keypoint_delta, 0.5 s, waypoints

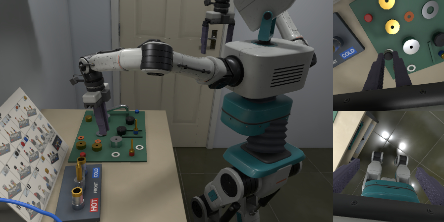R 243 324 1299, 0 100 0, 86 0 51, 128. L -204 566 949, 15 99 -2, 19 -1 98, 19. Base. Camera 685, 3 45 89, 100 -6 0

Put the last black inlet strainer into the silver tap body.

R499501499500499501500499501 L452500379498500474501499513 B500500500
